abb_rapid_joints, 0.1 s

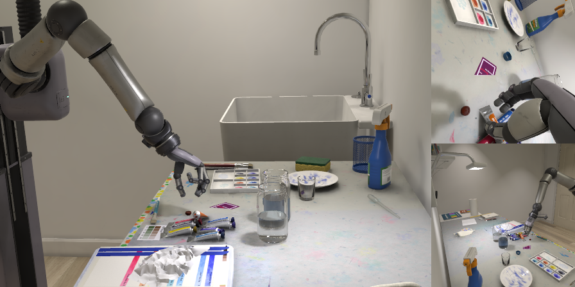R joints 129 29 3 103 23 9 -75, 531 -252 825, 1 -21 -98, 94 34 -6, 23, tips 13 21 105, 20 57 105, 5 58 105, -8 34 55. Torso joints 741. Camera 780 -1536 1265, -14 96 -24, 99 13 -4
MoveAbsJ [129.5,29.0,3.4,103.4,22.8,9.2,-74.8], vmax, fine, tool0;
g_MoveTo 23.4;
Set_thumb [12.9,21.3,104.5];
Set_index [19.7,57.1,105.4];
Set_middle [5.1,57.6,105.3];
Set_ring [-8.3,34.3,55.3];
Set_torso [740.6];

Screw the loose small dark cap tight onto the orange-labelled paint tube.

MoveAbsJ [128.6,38.6,7.1,101.7,17.2,0.8,-78.1], vmax, fine, tool0;
g_MoveTo 24.6;
Set_thumb [12.7,20.5,104.8];
Set_index [19.6,57.6,105.5];
Set_middle [5.1,57.9,105.4];
Set_ring [-8.3,34.5,55.4];
